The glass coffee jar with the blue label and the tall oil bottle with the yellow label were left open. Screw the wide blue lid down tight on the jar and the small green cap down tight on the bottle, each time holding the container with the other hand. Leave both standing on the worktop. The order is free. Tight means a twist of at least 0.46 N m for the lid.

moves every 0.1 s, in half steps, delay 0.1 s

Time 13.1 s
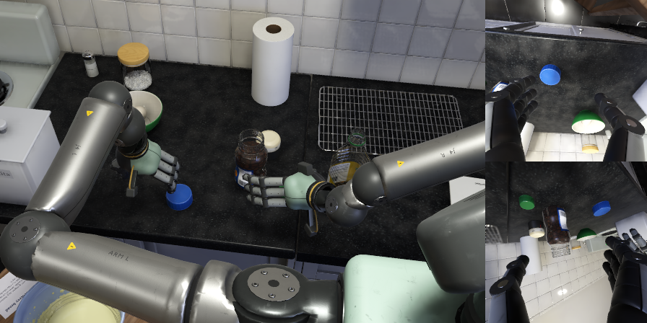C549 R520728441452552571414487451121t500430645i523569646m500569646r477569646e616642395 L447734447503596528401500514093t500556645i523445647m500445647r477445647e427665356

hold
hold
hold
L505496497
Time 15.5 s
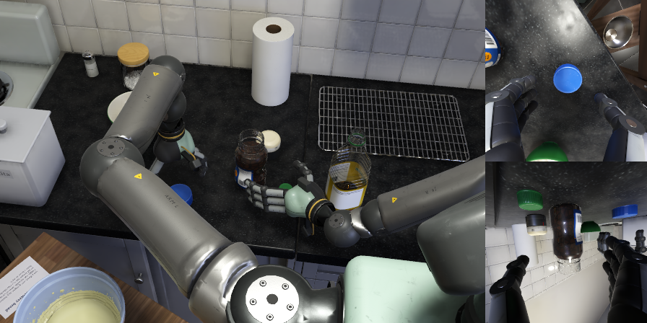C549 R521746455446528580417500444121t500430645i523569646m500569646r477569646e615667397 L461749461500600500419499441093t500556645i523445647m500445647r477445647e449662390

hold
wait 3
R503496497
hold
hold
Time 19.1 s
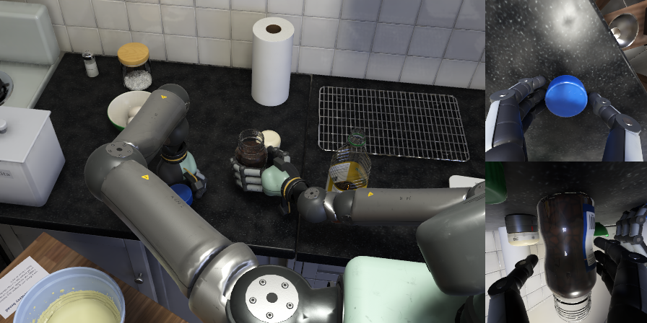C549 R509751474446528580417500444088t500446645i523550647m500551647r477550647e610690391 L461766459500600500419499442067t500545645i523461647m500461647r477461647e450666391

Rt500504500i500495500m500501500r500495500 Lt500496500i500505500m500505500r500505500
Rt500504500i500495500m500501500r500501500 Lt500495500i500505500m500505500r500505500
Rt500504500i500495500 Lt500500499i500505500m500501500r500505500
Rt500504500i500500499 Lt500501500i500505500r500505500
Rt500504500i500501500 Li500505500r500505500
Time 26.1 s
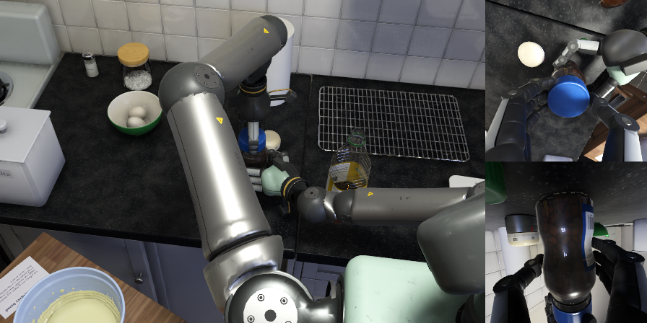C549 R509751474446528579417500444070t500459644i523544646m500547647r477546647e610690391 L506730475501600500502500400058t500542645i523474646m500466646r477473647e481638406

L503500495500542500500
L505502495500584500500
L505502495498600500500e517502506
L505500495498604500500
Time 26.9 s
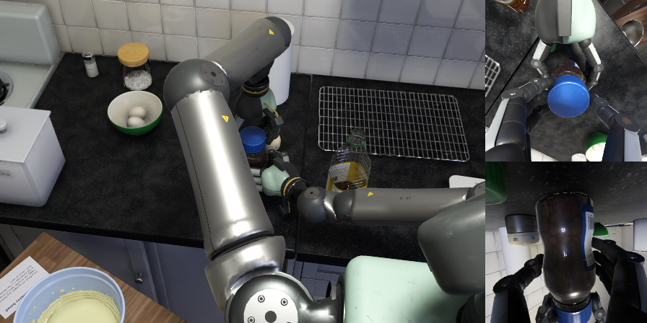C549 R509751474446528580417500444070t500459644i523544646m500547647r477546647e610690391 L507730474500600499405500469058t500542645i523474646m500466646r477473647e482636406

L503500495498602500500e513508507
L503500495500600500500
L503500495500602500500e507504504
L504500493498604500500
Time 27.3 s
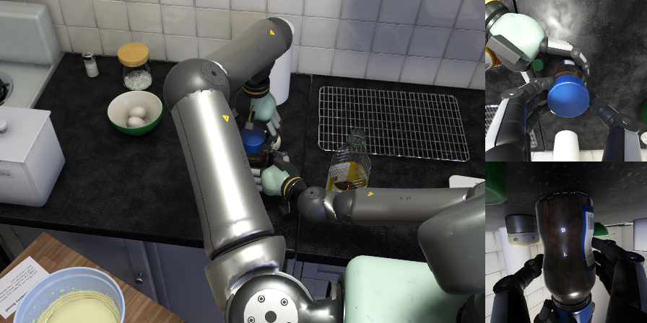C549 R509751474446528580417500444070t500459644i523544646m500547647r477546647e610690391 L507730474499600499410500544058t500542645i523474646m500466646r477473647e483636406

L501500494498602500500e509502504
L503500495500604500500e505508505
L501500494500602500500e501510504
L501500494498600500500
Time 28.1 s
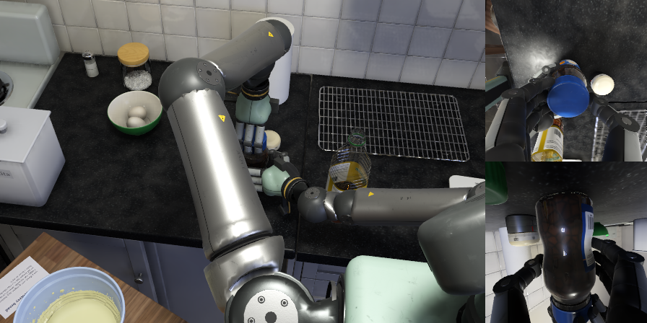C549 R509751474446528580417499444070t500459644i523543646m500547647r477546646e610690391 L506730473498600501541500591058t500542645i523474646m500466646r477473647e481635405

L501498496498602500500e503510505
L500500498500602500500e503506503
L500498498500600500500e507508506
L502498499500598500500
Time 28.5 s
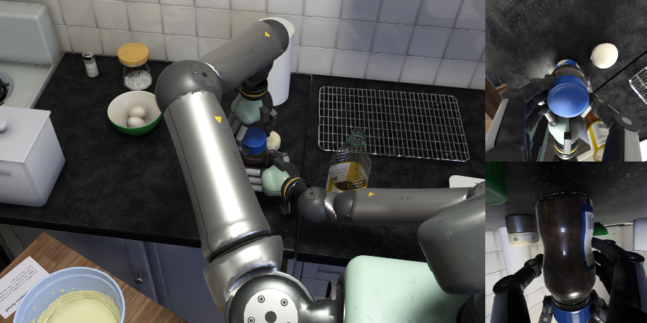C549 R509751473446528580417500444070t500459644i523543646m500547647r477546646e610690391 L506730474499600501593500536058t500542645i523474646m500466646r477473647e480636405

L502498499500582500500e507504504
L503498497500562500500e505510505
L503498497500536500500
hold
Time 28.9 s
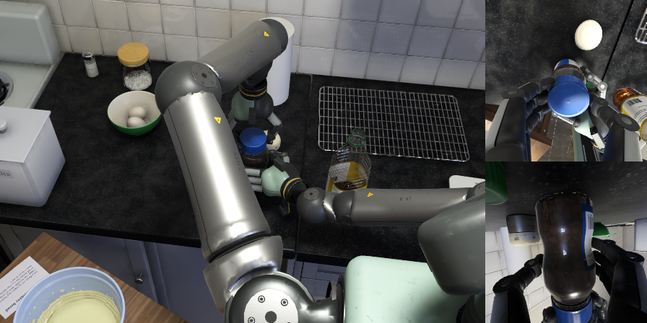C549 R509751474448528580416500445069t500460644i523543646m500547647r477546647e609690391 L506730474500600502600500492058t500542645i523474646m500466646r477473647e479636405

L501498496
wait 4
L501498496
L501498496500506500500
L501498496500508500500
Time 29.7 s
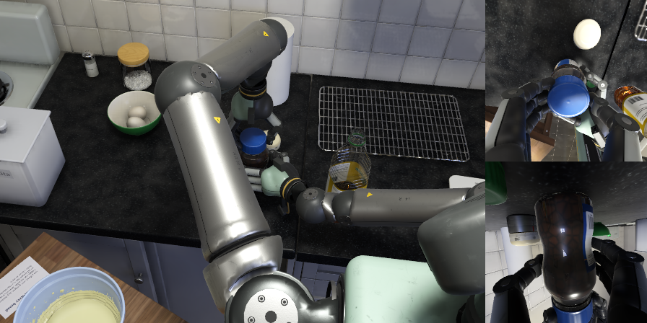C549 R509751474448528581416500446069t500460644i523543646m500547647r477546647e609690391 L506730474500600501600500492058t500542645i523474646m500466646r477473647e479636405

hold
hold
Rt500518497i500488499m500489499r500489499 L501498496500502502500t500481497i500511497m500510498r500511497
Rt500499500i500500501m500500501r500500501 Lt500501500i500501500m500501500r500501500
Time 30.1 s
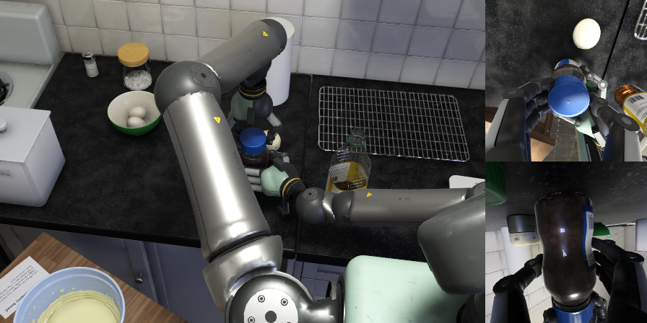C549 R509751474448528581416500446070t500460644i523543646m500547647r477546647e609690391 L506730474500600501600500492058t500542645i523474646m500466646r477473647e480636405

Ri500501500m500501500r500501500 Li500499500m500499500r500499500
Rm500501500r500501500
Rt500501500i500501500m500501500r500501500 L501498494502504500500t500499500i500499500m500499500r500499500
Rt500501500i500501500m500501500r500501500 Lt500499500i500499500m500499500r500499500
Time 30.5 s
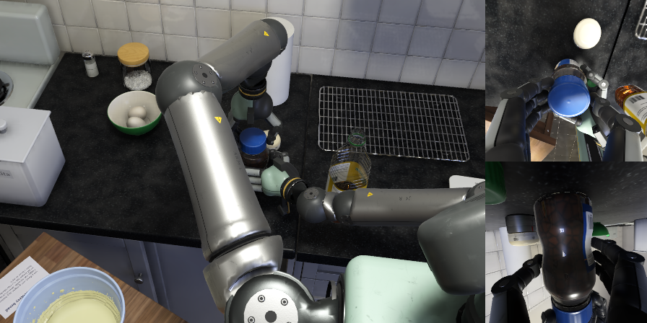C549 R509751474447528580417500444074t500457644i523545647m500549647r477548647e609690391 L506730474500600502600500491062t500544645i523472647m500465646r477471647e479636405

Rt500496500i500505500m500505500r500505500 L501498496t500504500i500495500m500494500r500495500
Rt500488500i500508499m500508499r500509499 Lt500508500i500486500m500491500r500486500
Rt500482500i500511500m500511500r500511500 Lt500513500i500478499m500489500r500479499
Rt500481500i500511500m500512500r500511500 Lt500512500i500480500m500488500r500481500
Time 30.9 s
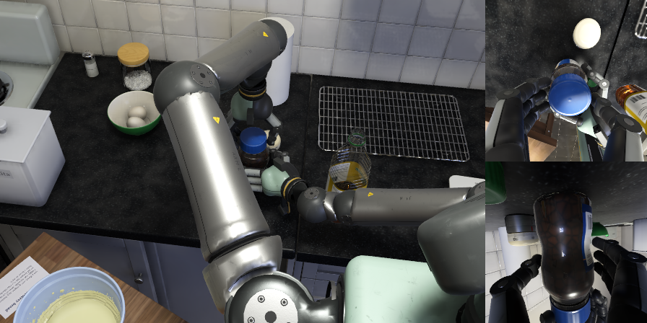C549 R508751473446528580417500444089t500449645i523552646m500556647r477555647e610690391 L506730474500600502599500490076t500550645i523461647m500457647r477460647e479636405

Ri500512500m500512500r500511500 Lt500512500i500484500m500488500r500485500
Rt500489500i500511500m500511500r500511500 Li500490500m500491500r500491500
Rt500490500i500512500m500511499r500510500 Lt500504500
Ri500507500m500507500 Lt500501500
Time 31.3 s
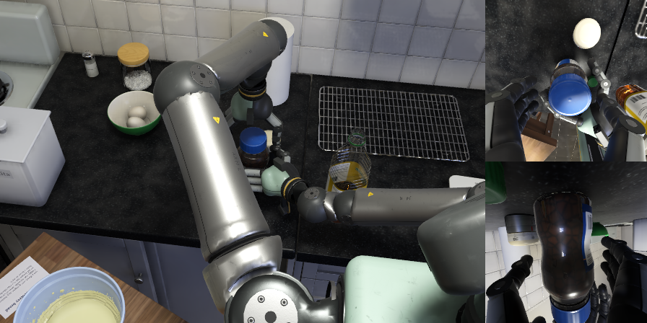C549 R509751474446528580417500444119t500434645i523566647m500570647r477569647e610690391 L506730474500600502599500490098t500561645i523445647m500446647r477445647e479636405

Rt500496500i500503500m500502500r500502500 Lt500499500i500499500
Rm500499500r500499500 Lt500498500m500499500
R506496493m500497500r500498500 L503486497t500498500
R509492486m500497500r500498500e514506501 L503462497t500498500
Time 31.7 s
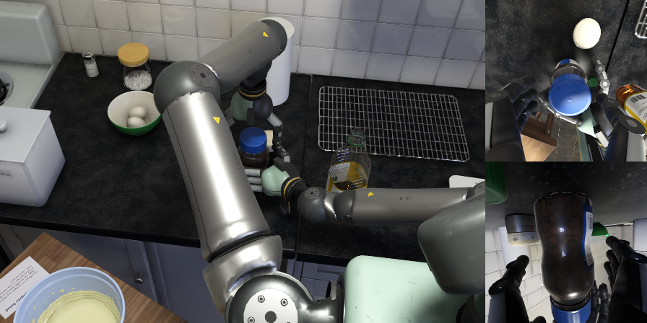C549 R509751473446528580417500444124t500430645i523569647m500572647r477570647e610690391 L506730474500600502599500490097t500559645i523444647m500445647r477445647e479636405

R516486477m500497500e528508502 L505448495500492500500
R522482466e538504505 L509450490500478500500
R527480463 L511462486500468500500
R525482463 L512478484500464500500
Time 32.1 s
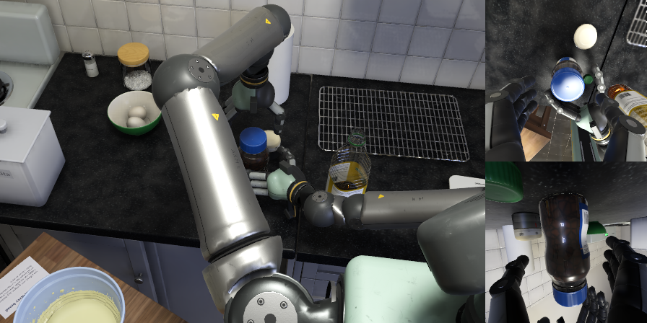C549 R513748467446528580417500444122t500429645i523569647m500569647r477569647e619690393 L507720473500600502600500504096t500558645i523444647m500445647r477445647e479631403

R525482465 L512490484500462500500
R525484465 L512496484500462500500
R525482463 L512498484498464500500
R525482463 L512498484500464500500e506496501
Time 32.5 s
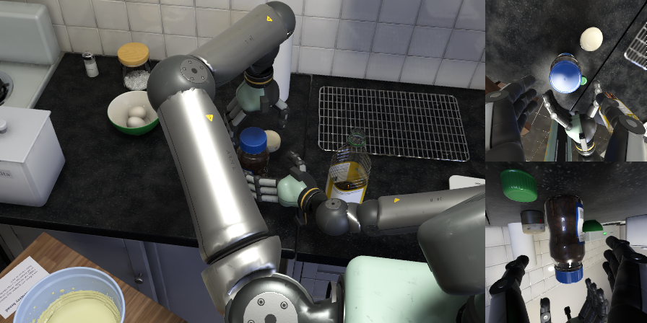C549 R518744459446528580417500444122t500429645i523569647m500569647r477569647e626687394 L509719470500600501595500532096t500558645i523444647m500445647r477445647e477632403

R523482462 L512500484500462500500
R522482458 L514500485500462500500
R519484455502498500500e518482504 L512502484500462500500
R511486451502496500500 L512500484500462500500e502498500
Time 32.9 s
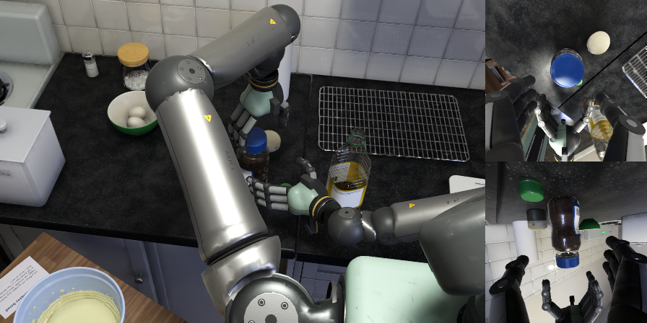C549 R523741451446528579417500444122t500429645i523569647m500569647r477569647e632683395 L512719467500600501581500558096t500558645i523444647m500445647r477445647e476632402

R504488448502496500500 L512500484500462500500e504492499
R499490444501496502500 L512500484500462500500e504498501
R495492441501494502500 L512500484500462500500
R495492443502494500500 L512500484500462500500
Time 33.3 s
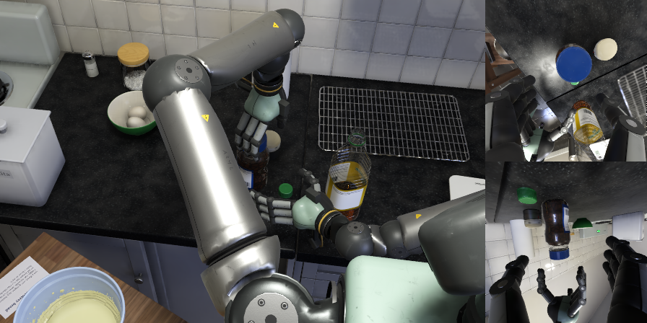C549 R522739439443527577420500440122t500429645i523569647m500569647r477569647e632681395 L514720464500600501561499579096t500558645i523444647m500445647r477445647e476631402

R495492443502494500500 L514500485500462500500e503504503
R495492443501492502500 L514500485500462498500e508494502
R501492445501492502500e505512497 L514500485500464500500e504494499
R507492444503490503500e518528492 L512500484500464500500
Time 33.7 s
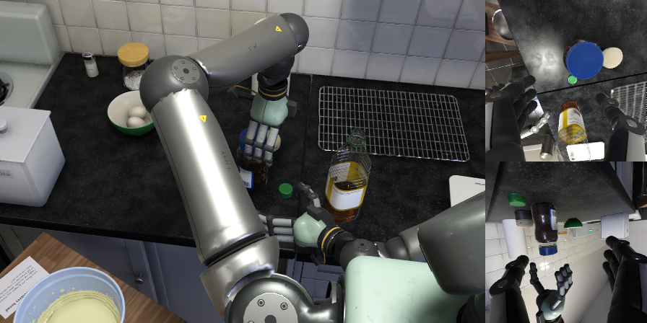C549 R521737427438526574423500436122t500429645i523569647m500569647r477569647e631681395 L516720462500600501536499593096t500558645i523444647m500445647r477445647e475630401

R519494447503488503500e531528491 L512500484500462500500
R527494453501488502500e543522490 L512500484500462500500
R536492459501486502500e559520485 L514502485500462500500e508496502
R545492465503484503500e574514482 L511502486500462500500e508490500
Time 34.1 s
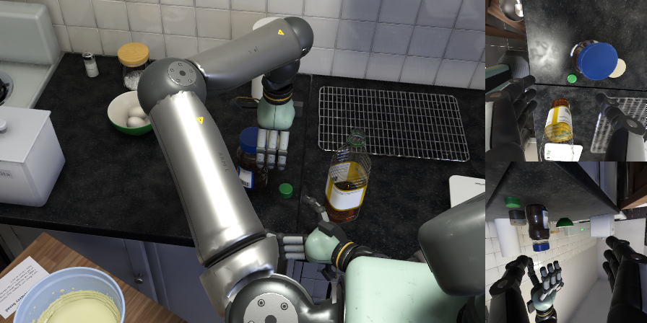C549 R526736417431524568429499429122t500429645i523569647m500569647r477569647e641686393 L518721459500600501508499600096t500558645i523444647m500445647r477445647e474631401

R551496473503482503500e581508478 L512500484500464500500
R554496480501484502500e586502473 L512498484500464500500
R557496486501484502500e587496469 L511500486500462500500
R556498488501484502500e584492466 L511502486500462500500
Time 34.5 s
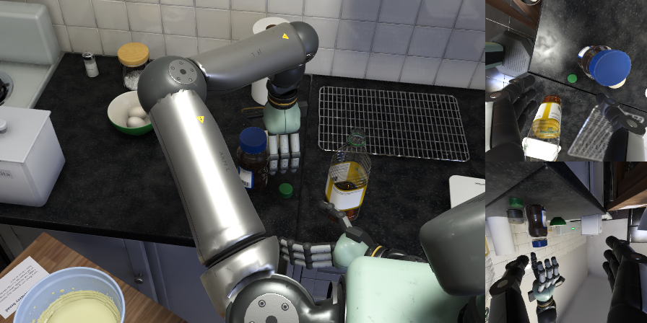C549 R537735412423522560439499421122t500429645i523569647m500569647r477569647e659687387 L521721456500600501479499598096t500558645i523444647m500445647r477445647e474631401

R558498491501484502500e583490462 L511502486500462500500e508496502
R558496489501482502500e578488456 L511502486500462500500e508490500
R558496489503482503500e574488454 L511502486500462500500
R558498491501484502500e569488452 L511504490500462500500
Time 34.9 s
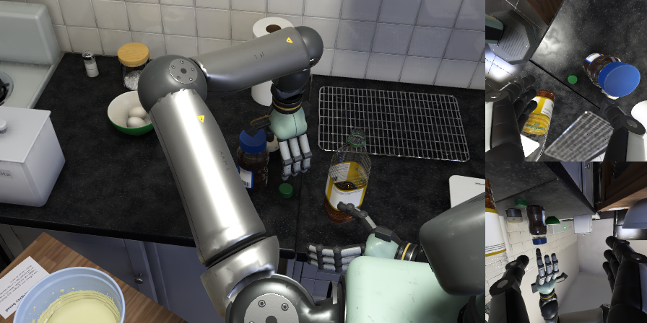C549 R549735410416520550449499414122t500429645i523569647m500569647r477569647e676685377 L523722454500600501452499588096t500558645i523444647m500445647r477445647e474630401

R556498490501484502500e563492449 L510506492500462500500
R555498492501484504500e559488450 L508508492500462500500
R556498497501484504500e550488452 L508508494500464500500
R555498501503482503500e548486454 L507508496500464500500
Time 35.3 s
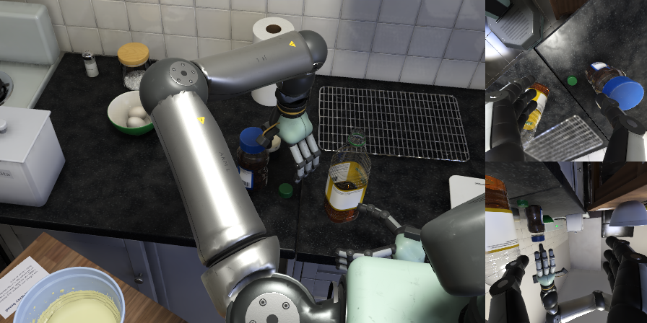C549 R561734408410517540459499409122t500429645i523569647m500569647r477569647e689683366 L525724453500600500429500570096t500558645i523444647m500445647r477445647e474632402

R554498506503480503500e539492458 L507512497500462500500e511500505
R550498514501480502500e525490471 L506514499500462500500e515498506
R548496522501482502500e513484487 L505516503500462500500e513506507
R540496530501482504500 L503518507500464500500
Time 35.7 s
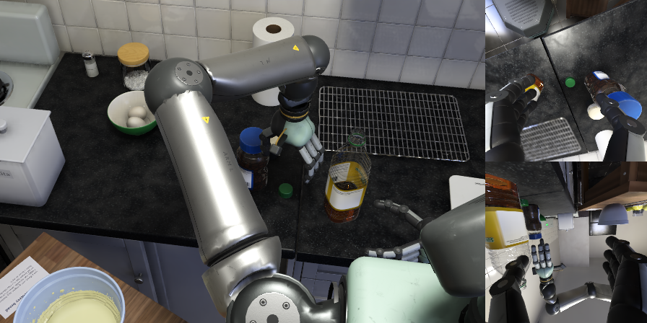C549 R573734411405514527473500404122t500429645i523569647m500569647r477569647e695680359 L527727453500600500412500547096t500558645i523444647m500445647r477445647e476633403

R534498539499480504500 L502520509502462500500
R526498545500482502500 L502522511502462500500
R521498550502484500500 L502524511500462500500
R515496551501484502500 L502522511500464500500
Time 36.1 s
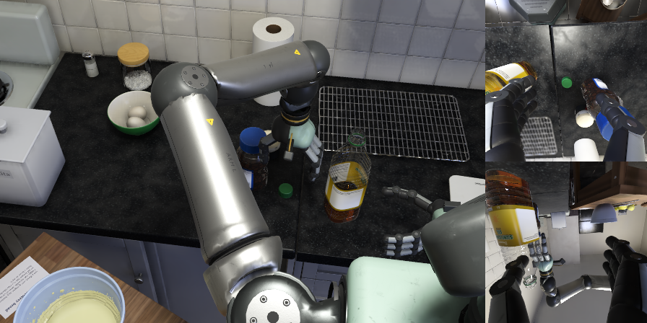C549 R579734421402512514486500401122t500429645i523569647m500569647r477569647e693678363 L527733456499600500402499519096t500558645i523444647m500445647r477445647e478638405

R511496540500488502500 L503516507500472500500
R504498517500496500500 L501506502
L499498498502498499500
L499496496
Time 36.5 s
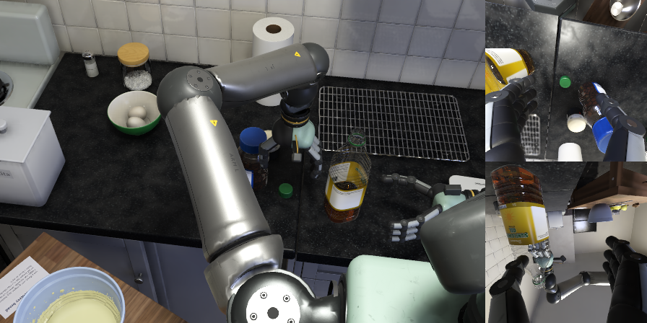C549 R581734426401512508492500400122t500429645i523569647m500569647r477569647e690679366 L527735457500600500400500507096t500558645i523444647m500445647r477445647e478640406

L499498496500500500500
hold
hold
hold
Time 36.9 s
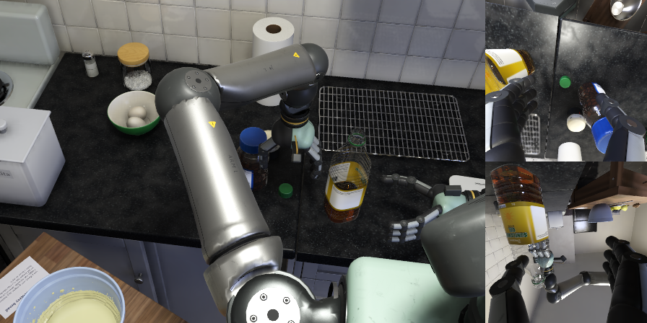C549 R581734426401512509491500400122t500429645i523569647m500569647r477569647e690679366 L527735457500600500400500506096t500558645i523444647m500445647r477445647e479640406

hold
R497500497 L499496498
hold
R499500498
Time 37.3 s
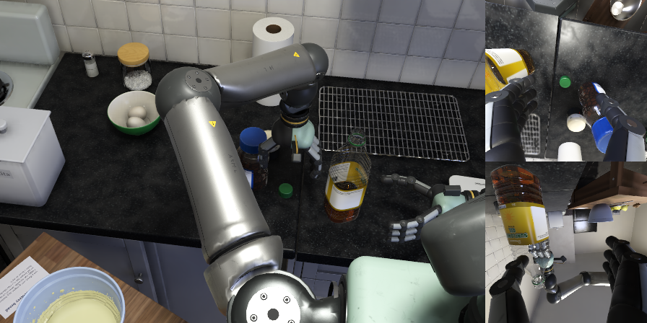C549 R580734426401512509491500400122t500429645i523569647m500569647r477569647e690679366 L527735457500600500400500507096t500558645i523444647m500445647r477445647e479640406

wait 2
R503498521500494500500 L501510504500484500500
R508498545500488502500 L502520511500468500500
R510500556500486502500 L501526515500462500500
R508500555500488502500 L501526515502462500500
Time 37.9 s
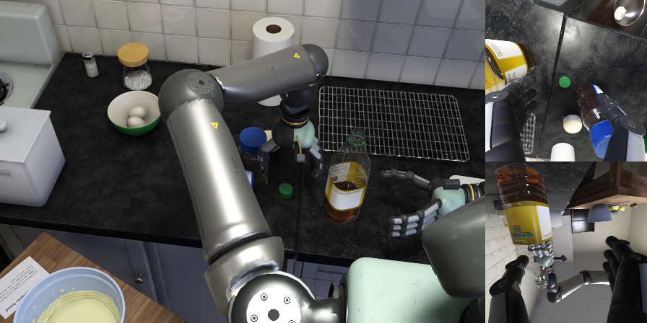C549 R582734433401511503497499400122t500429645i523569647m500569647r477569647e685681371 L528738459500600500400500491096t500558645i523444647m500445647r477445647e480643407

R508496553501488502500 L504526511502462500500
R509496551501486502500 L504524511500462500500
R509498551501486502500 L502524511500462500500e522520511
R507498551500488502500 L504524511500464500500
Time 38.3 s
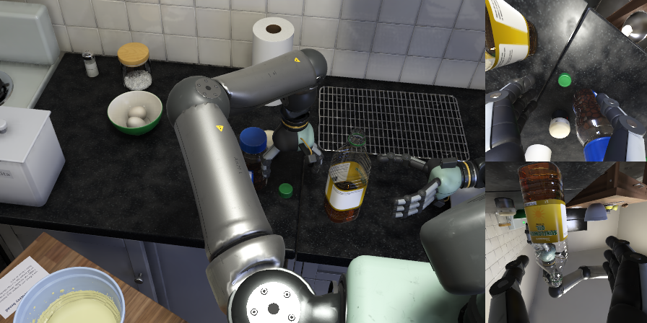C549 R584734445401509492508500400122t500429645i523569647m500569647r477569647e673686379 L528744463500600500407499462096t500558645i523444647m500445647r477445647e483648409

R505500540500490502500 L502520509502470500500
R505498530 L501516506502478500500
R503498515500498500500 L501506502500488498500
hold
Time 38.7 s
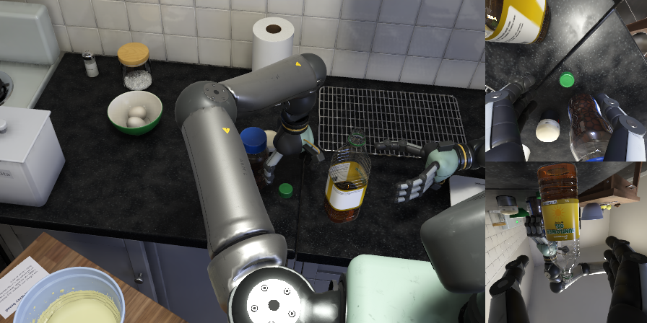C549 R586734454401508486514500401122t500429645i523569647m500569647r477569647e664690383 L529749465499600500417499444096t500558645i523444647m500445647r477445647e485651410

hold
hold
hold
hold
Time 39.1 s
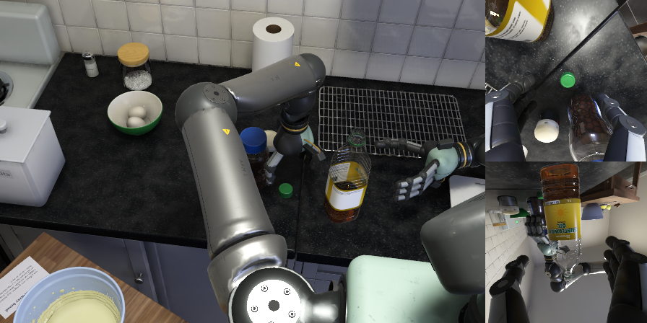C549 R586734454401509485515500401122t500429645i523569647m500569647r477569647e664690383 L529748465500600500417500444096t500558645i523444647m500445647r477445647e485651410

R479498495t500504501i500497500m500497500r500497500 L499516496t500496500i500503500m500503500r500503500
R455498492t500505501i500495500m500495500r500496500 L497534493t500493500i500507500m500507500r500507500
R435500487t500505500r500496500 L495548495t500490500i500510500m500510500r500510500
R425502487i500496500m500496500r500496500 L497554497t500490500i500512500m500511500r500511500
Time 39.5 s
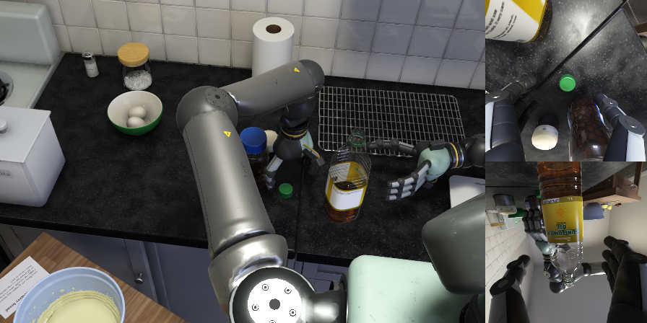C549 R577734453401508485515500401113t500433645i523565647m500564647r477565647e661690385 L528755465500600500417500444085t500553645i523450647m500450647r477450647e485655411

R425504487t500502500i500497500 L499550496t500492500i500512500m500512500r500512500
R435504487t500499500i500500499m500501500r500501500 L499540496t500494500i500511500m500511500r500511500
R451502489t500507502i500496501m500496501r500497501 L500528498502500500500t500494500i500505500m500505500r500505500
R465500490t500500499i500499500m500499500r500500499 L501520496t500493500i500505500m500504500r500504500
